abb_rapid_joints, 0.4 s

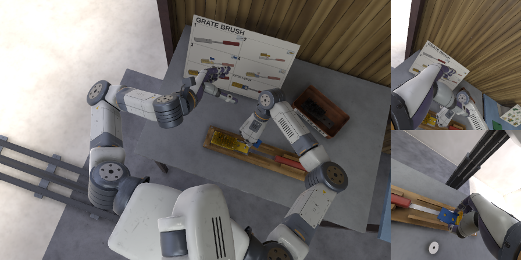R joints 64 20 -82 75 98 -101 -117, 459 -86 99, 1 -3 -100, -99 13 -2, 19, tips 15 23 124, 15 69 125, 7 45 63, -10 41 57, -22 42 51. L joints 53 37 -38 144 34 -94 139, 477 62 451, 44 -83 -35, -80 -54 27, 96, tips 15 12 123, 21 -106 124, 4 -106 125, -13 -107 122, -28 -104 102. Torso joints 837. Base. Camera 104 0 1300, 23 10 -97, 44 -90 1
T_ROB_R: MoveAbsJ [63.7,20.5,-81.9,75.0,97.8,-100.7,-116.8], vmax, fine, tool0;
T_ROB_R: g_MoveTo 18.6;
T_ROB_R: Set_thumb [14.9,23.1,124.3];
T_ROB_R: Set_index [15.3,68.5,125.4];
T_ROB_R: Set_middle [6.6,44.8,62.8];
T_ROB_R: Set_ring [-10.0,41.4,56.7];
T_ROB_R: Set_little [-21.8,41.5,51.5];
T_ROB_L: MoveAbsJ [53.3,36.5,-38.2,143.8,34.3,-94.4,138.6], vmax, fine, tool0;
T_ROB_L: g_MoveTo 96.0;
T_ROB_L: Set_thumb [15.0,12.0,123.1];
T_ROB_L: Set_index [21.1,-105.6,124.2];
T_ROB_L: Set_middle [4.0,-106.2,125.3];
T_ROB_L: Set_ring [-12.6,-106.9,121.5];
T_ROB_L: Set_little [-28.1,-104.4,102.2];
Set_torso [837.4];
Set_base [0.0,0.0,0.0];

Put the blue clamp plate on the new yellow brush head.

T_ROB_R: MoveAbsJ [62.7,14.3,-87.3,74.4,94.6,-102.2,-123.5], vmax, fine, tool0;
T_ROB_R: g_MoveTo 3.1;
T_ROB_R: Set_thumb [16.1,40.4,120.2];
T_ROB_R: Set_index [17.1,52.5,120.7];
T_ROB_R: Set_middle [6.6,44.8,62.7];
T_ROB_R: Set_ring [-10.0,42.3,56.2];
T_ROB_R: Set_little [-21.3,41.1,51.6];
T_ROB_L: MoveAbsJ [53.4,36.3,-38.4,143.7,34.2,-94.6,138.6], vmax, fine, tool0;
